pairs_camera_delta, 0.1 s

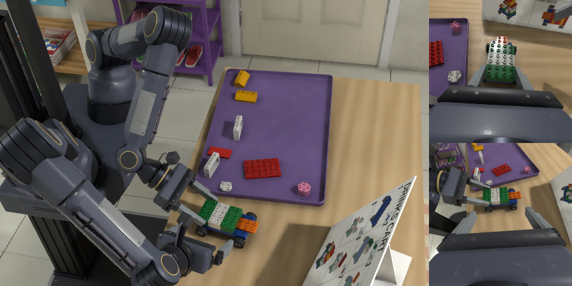R -24 206 1178, 37 -15 92, 91 24 -33, 110. L -20 163 1318, 81 58 10, -40 67 -62, 63. Base. Camera 1093, -7 -71 -71

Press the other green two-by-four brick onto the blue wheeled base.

R: position x=+1 y=+0 z=-1 | L: position x=+0 y=-1 z=+0 rotation rx=+0.2 ry=-0.7 rz=+0.6 grip=-10 | base forward=+0 left=+0 turn_left=+0.0
